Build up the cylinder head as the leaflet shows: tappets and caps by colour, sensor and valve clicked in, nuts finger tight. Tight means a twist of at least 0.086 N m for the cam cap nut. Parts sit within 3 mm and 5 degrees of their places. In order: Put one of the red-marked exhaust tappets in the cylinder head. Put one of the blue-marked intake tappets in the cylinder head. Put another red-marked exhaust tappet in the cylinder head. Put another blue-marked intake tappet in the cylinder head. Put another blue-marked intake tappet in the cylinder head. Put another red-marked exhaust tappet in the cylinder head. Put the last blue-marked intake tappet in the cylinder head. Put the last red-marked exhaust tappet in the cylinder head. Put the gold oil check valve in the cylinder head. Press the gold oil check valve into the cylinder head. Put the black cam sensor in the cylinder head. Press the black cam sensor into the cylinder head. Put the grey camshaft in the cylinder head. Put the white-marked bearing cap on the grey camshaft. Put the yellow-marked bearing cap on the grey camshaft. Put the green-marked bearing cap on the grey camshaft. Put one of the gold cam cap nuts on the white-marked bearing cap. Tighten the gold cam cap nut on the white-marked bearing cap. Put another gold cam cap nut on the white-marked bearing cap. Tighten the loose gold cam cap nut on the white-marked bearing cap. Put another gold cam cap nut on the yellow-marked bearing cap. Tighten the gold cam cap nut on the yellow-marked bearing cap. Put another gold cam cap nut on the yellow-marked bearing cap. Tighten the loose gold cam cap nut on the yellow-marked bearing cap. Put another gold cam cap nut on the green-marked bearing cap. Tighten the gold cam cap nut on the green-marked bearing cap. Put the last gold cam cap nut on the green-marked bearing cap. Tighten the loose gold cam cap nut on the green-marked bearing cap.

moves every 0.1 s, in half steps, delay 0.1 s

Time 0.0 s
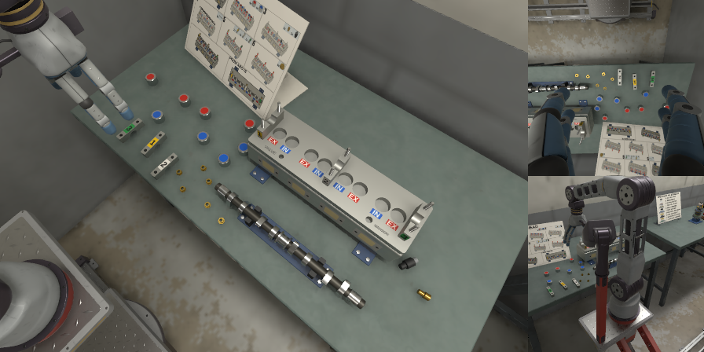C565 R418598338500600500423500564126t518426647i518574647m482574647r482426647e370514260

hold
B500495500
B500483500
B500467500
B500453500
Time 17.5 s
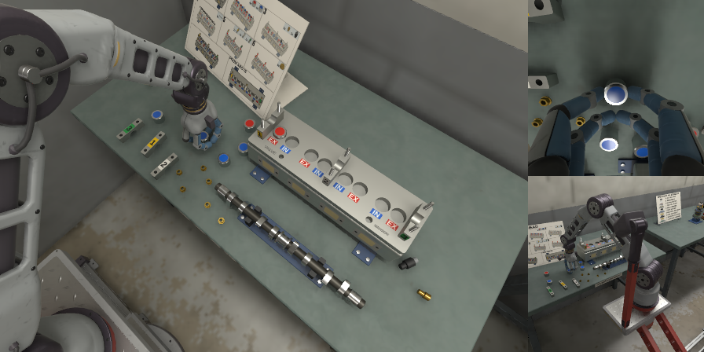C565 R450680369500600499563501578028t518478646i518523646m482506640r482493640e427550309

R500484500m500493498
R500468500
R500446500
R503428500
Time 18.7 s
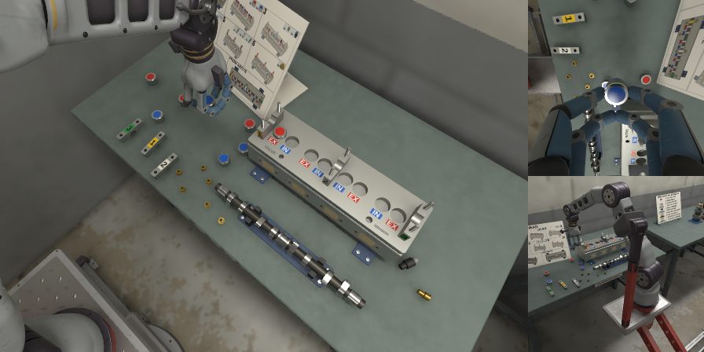C565 R464634364500600499563501578028t518479646i518523646m482505641r482493641e425533290

R605452468
R608468465
R612488463
R612508463500502500500
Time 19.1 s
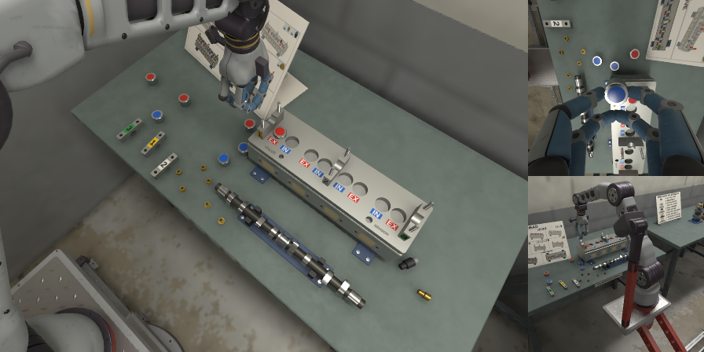C565 R486625358499600499563501578028t518479646i518523646m482505641r482493641e433533286

R604528467
R590544471
R568562478
R547572485500500497500
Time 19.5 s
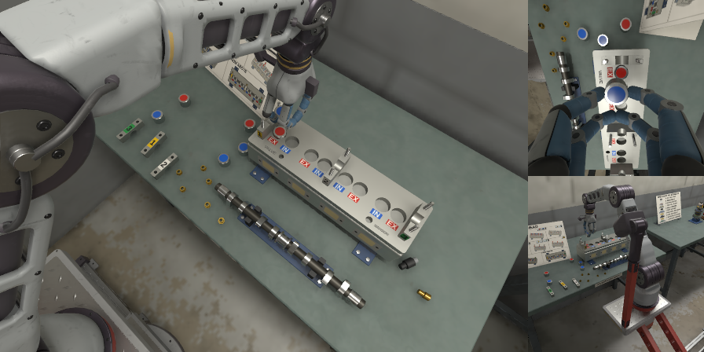C565 R507631351499600499564501577028t518479646i518523646m482505641r482493641e445540286

R526572491i500474490
R514564496
R504550498
R501532498
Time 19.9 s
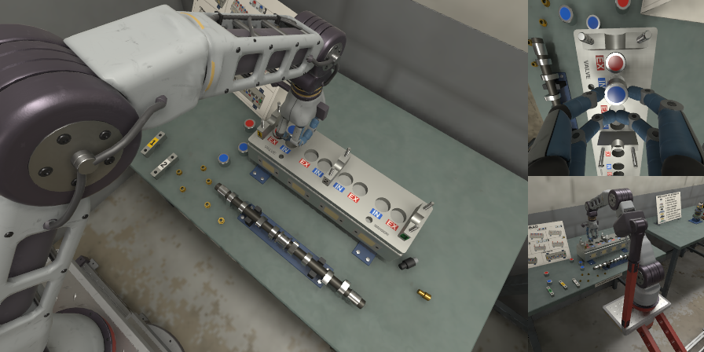C565 R512646350500600499564501577028t518479646i518523646m482505641r482493641e451546289

R500516500
R500506500
hold
hold
R501504498
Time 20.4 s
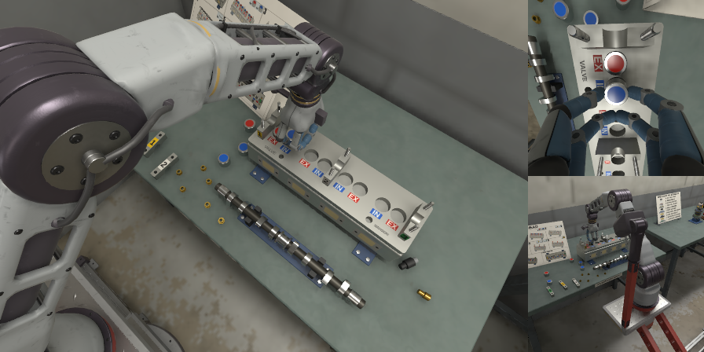C565 R512649349500600499564501577028t518479646i518523646m482505641r482493641e452547290

R501508498
R501510498
R500510500
R500508500
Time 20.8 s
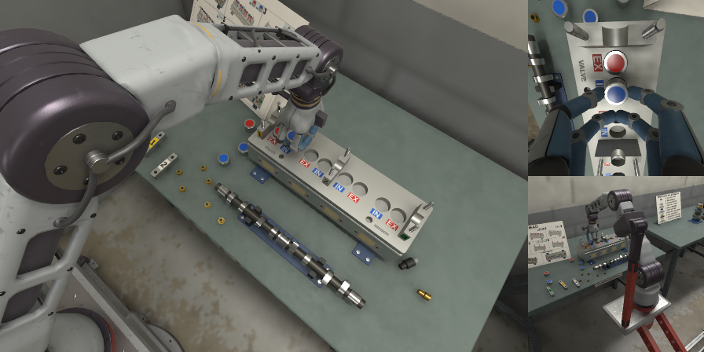C565 R512651349500600499564501577028t518479646i518523646m482505641r482493641e453547290

R500508500
R500508500
R500510500
R500510500
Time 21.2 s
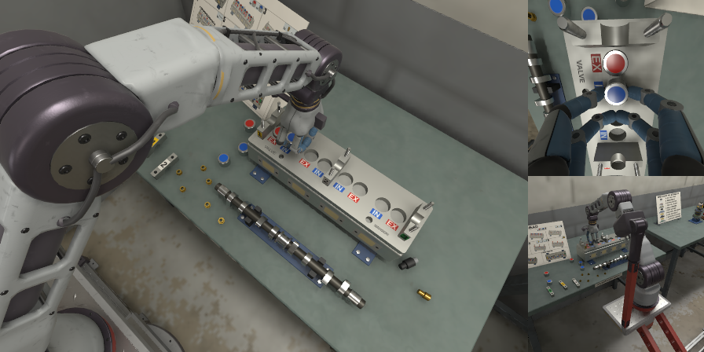C565 R513652349500600499564501577028t518479646i518523646m482505641r482493641e453548290

R500512500
hold
hold
hold
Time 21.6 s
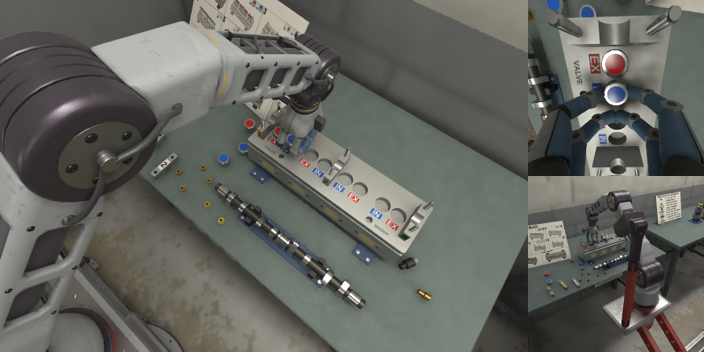C565 R513654349500600499564500577028t518479646i518523646m482505641r482493641e453549291

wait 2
Rt500509497i500486496m500496498r500504498
Rt500501500i500499500m500499500r500501500
Rt500499500i500501500m500501500r500499500
hold
Rt500500499i500501500m500501500r500499500
Rt500499500i500501500m500501500r500499500
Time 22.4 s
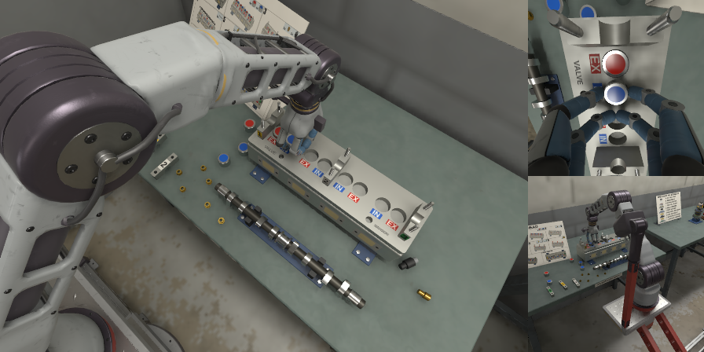C565 R513654349500600499564501577032t518477647i518525646m482507641r482492642e453549291

Rt500495500i500505500m500505501r500495501
Rt500491500i500510500m500517503r500484503
Rt500488500i500513500m500521504r500481504
Rt500493500i500512500m500518503r500484503
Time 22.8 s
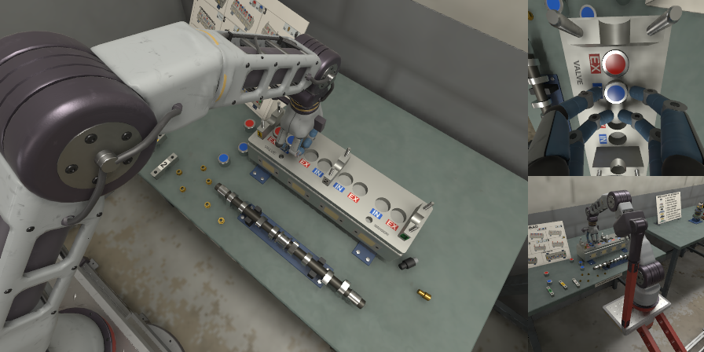C565 R513654349500600499564501577041t518471646i518528646m482513643r482486643e453549291

Rt500499500i500509500m500510502r500490502
Rt500503500i500506501m500505501
Rr500497501
Ri500501501
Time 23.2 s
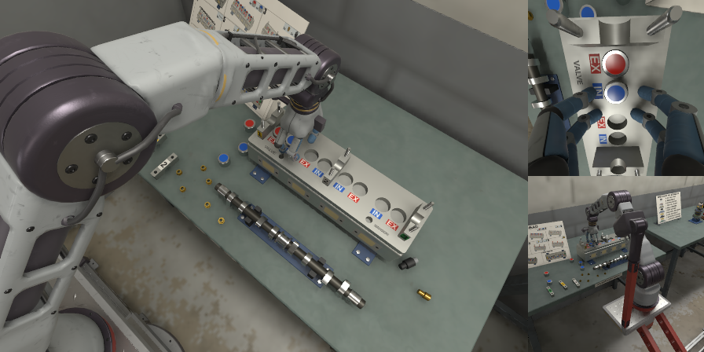C565 R513654349500600499564500577057t518466646i518539646m482530646r482470646e453549291

Rm500501500
Ri500499500r500499500
Ri500498500
R500494500i500497500r500499500
R498480499
R497458503500504500500t500503500m500499500r500501500
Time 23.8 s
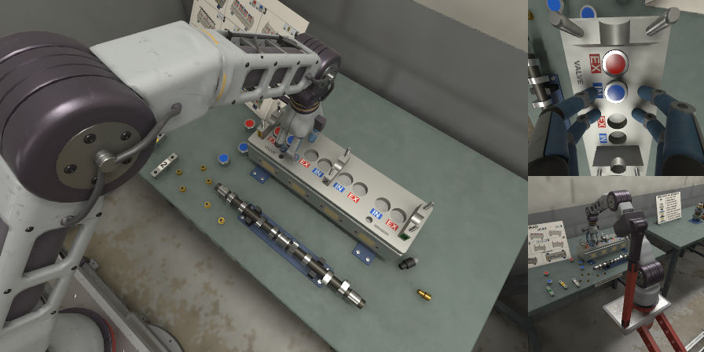C565 R513653349500600499564501577054t518467646i518538647m482531646r482468647e453549291

R495436506500512500500i500495500r500502500
R487424513500528500500t500502500i500495500
R476422522500548500500i500495500
R469434531500564500500t500501500i500499500m500499500r500502500
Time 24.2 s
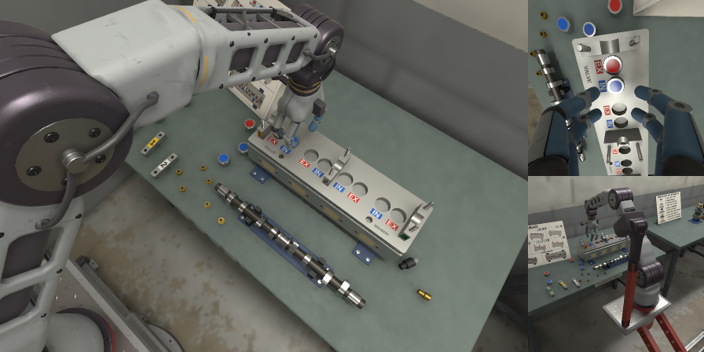C565 R510640351500600499574500567047t518470646i518534647m482531646r482470647e450545289

R466452534500572500500t500500501i500497500r500501500
R465468533500574500500t500499500r500499500
R463478534500576500500t500499500r500499500
R463486534500578500500
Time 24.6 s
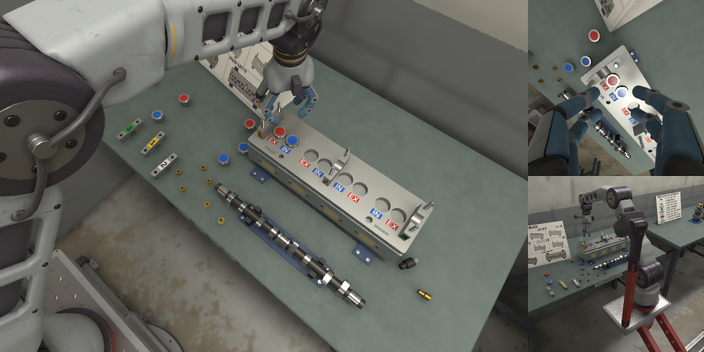C565 R503630358500600499598500521045t518470647i518531647m482530646r482470647e445542289

R462494536500576500500
R463498534500576500500
R462504536500576500500
R463510534500578500500
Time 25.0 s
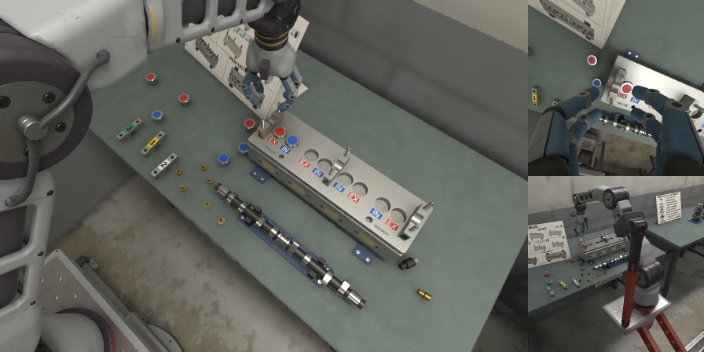C565 R495629365500600499594500466045t518470647i518530647m482530646r482470647e441542293

R462516536500576500500
R465522536500576500500
R463528534501576498500
R465536533501576498500
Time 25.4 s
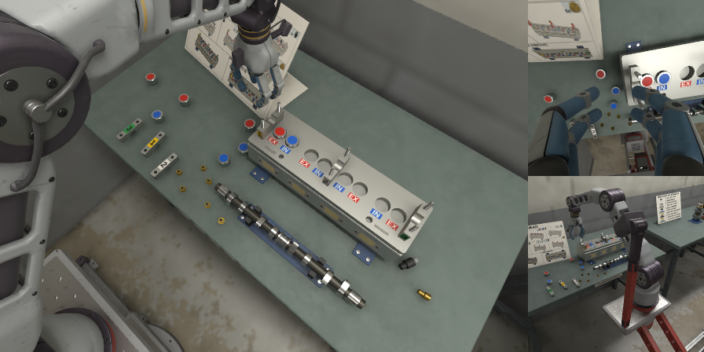C565 R487633373500600499561499421045t518470647i518530647m482530646r482470647e439544297

R463546534500576500500
R466562534500572500500
R466580531500568500500
R472594524500556500500
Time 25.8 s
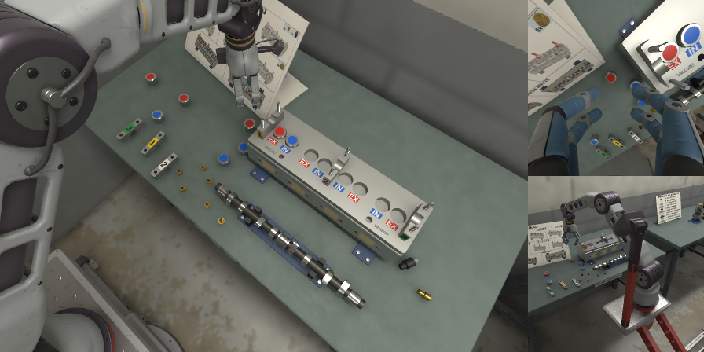C565 R480644380500600499512499401045t518470647i518530647m482530646r482470647e437548303

R480604517500540500500
R489596509501524498500
R496582505
R499562502501504498500
